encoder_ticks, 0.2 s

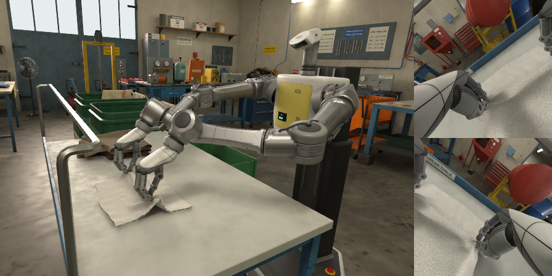R joints 84 18 -81 54 59 -55 56, 857 20 858, 1 0 -100, 99 15 1, 0, tips 18 46 132, 26 62 135, 6 61 135, -11 56 131. L joints 65 43 -60 80 44 -69 61, 825 235 858, 1 0 -100, -99 -14 -1, 0, tips 19 -51 131, 25 -60 135, 6 -60 134, -11 -58 131. Torso joints 626. Base. Camera 983 970 1236, -40 -88 -26, -91 40 4
3000,2253,1130,2667,2717,1421,2686,0,18,46,132,26,62,135,6,61,135,-11,56,131,2787,2542,1361,2956,2552,1262,2738,0,19,-51,131,25,-60,135,6,-60,134,-11,-58,131,626,0,0,2048

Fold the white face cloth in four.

2989,2253,1127,2671,2699,1433,2698,0,19,62,125,23,49,131,6,56,133,-11,56,131,2778,2540,1358,2955,2537,1272,2743,0,19,-63,126,23,-50,131,6,-57,132,-11,-58,131,626,0,0,2048
